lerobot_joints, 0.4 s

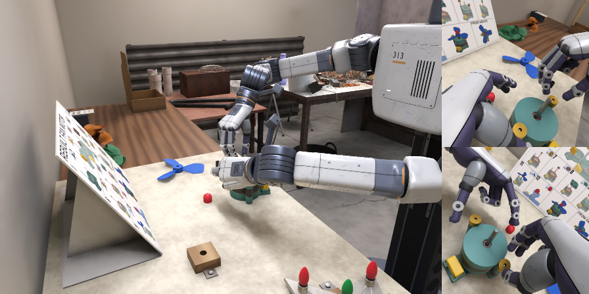R joints 68 52 -71 109 59 -61 43, 570 -160 104, -3 14 -99, 95 31 1, 26, tips 15 26 124, 24 68 125, 6 68 126, -10 40 66, -21 39 60. L joints 62 17 -65 62 110 -54 1, 607 -74 86, -49 -62 -61, -78 63 0, 96, tips 15 11 123, 24 -104 125, 6 -104 125, -10 -40 66, -21 -39 60. Torso joints 665. Base. Camera 942 578 462, -36 -85 -38, -92 40 -2
{"right_j1.pos": 67.6, "right_j2.pos": 51.9, "right_j3.pos": -70.6, "right_j4.pos": 109.3, "right_j5.pos": 59.4, "right_j6.pos": -61.5, "right_j7.pos": 43.0, "right_grip.pos": 28, "right_thumb_x.pos": 15.3, "right_thumb_y.pos": 26.3, "right_thumb_z.pos": 124.3, "right_index_x.pos": 23.6, "right_index_y.pos": 67.6, "right_index_z.pos": 125.3, "right_middle_x.pos": 6.1, "right_middle_y.pos": 67.9, "right_middle_z.pos": 125.6, "right_ring_x.pos": -9.7, "right_ring_y.pos": 40.1, "right_ring_z.pos": 66.0, "right_little_x.pos": -20.9, "right_little_y.pos": 39.3, "right_little_z.pos": 59.6, "left_j1.pos": 62.3, "left_j2.pos": 16.7, "left_j3.pos": -64.6, "left_j4.pos": 61.8, "left_j5.pos": 110.5, "left_j6.pos": -53.5, "left_j7.pos": 1.2, "left_grip.pos": 100, "left_thumb_x.pos": 15.3, "left_thumb_y.pos": 10.6, "left_thumb_z.pos": 123.3, "left_index_x.pos": 24.0, "left_index_y.pos": -103.8, "left_index_z.pos": 124.7, "left_middle_x.pos": 5.9, "left_middle_y.pos": -104.1, "left_middle_z.pos": 125.0, "left_ring_x.pos": -9.5, "left_ring_y.pos": -40.1, "left_ring_z.pos": 65.6, "left_little_x.pos": -21.5, "left_little_y.pos": -39.3, "left_little_z.pos": 59.9, "t1.pos": 665.4, "forward.pos": 0.0, "left.pos": 0.0, "turn_left.pos": 0.0}

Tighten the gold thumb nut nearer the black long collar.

{"right_j1.pos": 68.7, "right_j2.pos": 50.1, "right_j3.pos": -72.3, "right_j4.pos": 111.2, "right_j5.pos": 54.2, "right_j6.pos": -66.3, "right_j7.pos": 44.7, "right_grip.pos": 29, "right_thumb_x.pos": 15.4, "right_thumb_y.pos": 25.4, "right_thumb_z.pos": 124.5, "right_index_x.pos": 23.5, "right_index_y.pos": 68.0, "right_index_z.pos": 125.5, "right_middle_x.pos": 6.1, "right_middle_y.pos": 68.3, "right_middle_z.pos": 125.8, "right_ring_x.pos": -9.8, "right_ring_y.pos": 40.1, "right_ring_z.pos": 66.1, "right_little_x.pos": -21.2, "right_little_y.pos": 39.3, "right_little_z.pos": 59.3, "left_j1.pos": 60.7, "left_j2.pos": 16.0, "left_j3.pos": -65.9, "left_j4.pos": 64.6, "left_j5.pos": 108.1, "left_j6.pos": -50.4, "left_j7.pos": 3.6, "left_grip.pos": 100, "left_thumb_x.pos": 15.4, "left_thumb_y.pos": 10.6, "left_thumb_z.pos": 123.3, "left_index_x.pos": 23.9, "left_index_y.pos": -103.7, "left_index_z.pos": 124.5, "left_middle_x.pos": 5.9, "left_middle_y.pos": -104.5, "left_middle_z.pos": 124.8, "left_ring_x.pos": -9.5, "left_ring_y.pos": -40.1, "left_ring_z.pos": 65.3, "left_little_x.pos": -21.3, "left_little_y.pos": -39.3, "left_little_z.pos": 60.0, "t1.pos": 665.4, "forward.pos": 0.1, "left.pos": 0.0, "turn_left.pos": 0.0}
